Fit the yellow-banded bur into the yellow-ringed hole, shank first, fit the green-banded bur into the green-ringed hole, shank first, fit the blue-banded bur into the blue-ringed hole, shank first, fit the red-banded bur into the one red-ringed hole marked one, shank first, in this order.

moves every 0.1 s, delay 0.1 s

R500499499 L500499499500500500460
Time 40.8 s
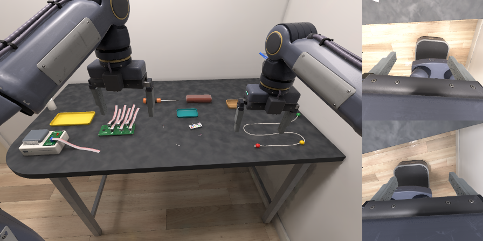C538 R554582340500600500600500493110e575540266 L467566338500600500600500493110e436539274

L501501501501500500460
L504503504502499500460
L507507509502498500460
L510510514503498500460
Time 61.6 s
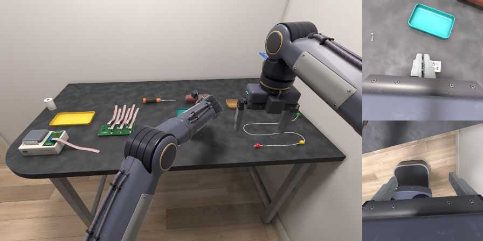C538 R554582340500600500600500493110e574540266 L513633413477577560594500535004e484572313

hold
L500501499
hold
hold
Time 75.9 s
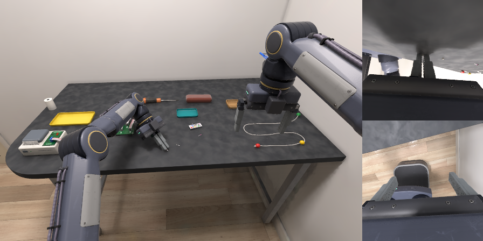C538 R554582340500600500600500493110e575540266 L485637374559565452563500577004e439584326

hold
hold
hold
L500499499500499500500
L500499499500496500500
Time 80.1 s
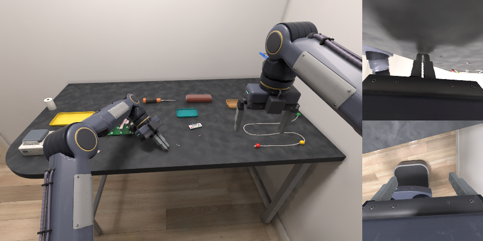C538 R554582340500600500600500493110e575540266 L486635374565565461552500586004e435578322

L507491505506508509500
L509492507508510511500
L509493508509511512500
L509495508510512513500
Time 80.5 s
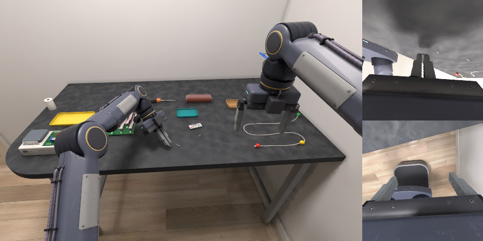C538 R554582340500600500600500493110e575540266 L488631377553575460560500580004e442577323

L510495508511512513500
L511496509512512512500
L510497510512512511500
L509497510512512510500
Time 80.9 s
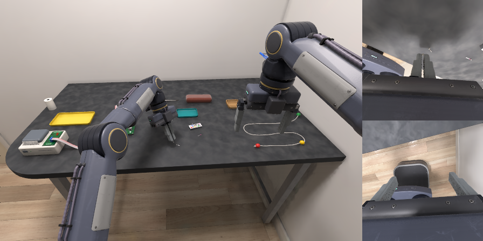C538 R554582340500600500600500493110e575540266 L492630381531589466573500568004e454578325

L509497510512511510500
L510497510513511509500
L510498510514512509500
L510498510514512508500
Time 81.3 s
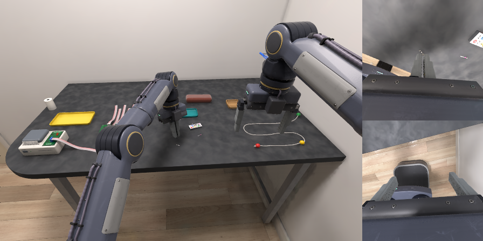C538 R554582340500600500600500493110e575540266 L496629385513597478583501555004e464579324

L509498511514512507500
L509498512515512507500
L510498512516512507500
L511498511516512506500
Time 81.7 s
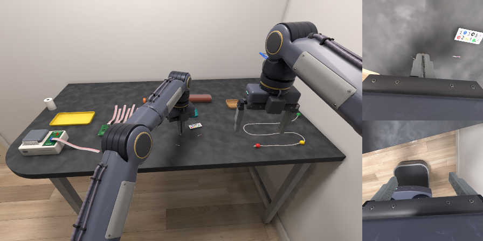C538 R554582340500600500600500493110e575540266 L500628390500600497592501540004e470574320

L510498512515512505500
L510499512515511504500
L510500513516512503500
L510500513516512503500
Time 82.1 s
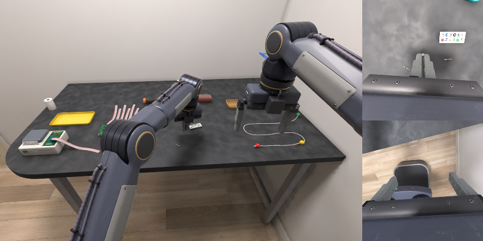C538 R554582340500600500600500493110e574540266 L505628396494598520597501524004e472568314

L509499513516512502500
L510500513516511502500
L509500513516511501500
L510502512514511500500
